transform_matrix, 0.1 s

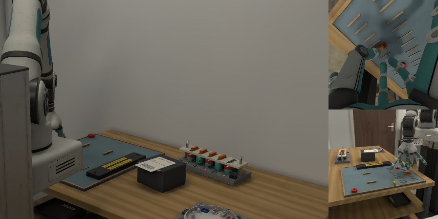R 455 260 59, 0 -1 -100, -14 -99 1, 24, tips 0 -20 147, 112 -36 129, 11 17 147, -12 16 147, -112 -37 129. Base. Camera -781 -792 644, 87 43 -26, 45 -89 4
matrix: 0.990 -0.143 0.004 0.455 -0.143 -0.990 -0.008 0.260 0.005 0.008 -1.000 0.059; gripper: 0.024; thumb: 0.000 -0.020 0.147; index: 0.112 -0.036 0.129; middle: 0.011 0.017 0.147; ring: -0.012 0.016 0.147; little: -0.112 -0.037 0.129
base: 0.000 0.000 0.000

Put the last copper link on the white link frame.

matrix: 0.976 -0.216 0.003 0.449 -0.216 -0.976 -0.002 0.272 0.004 0.001 -1.000 0.057; middle: 0.011 0.016 0.147
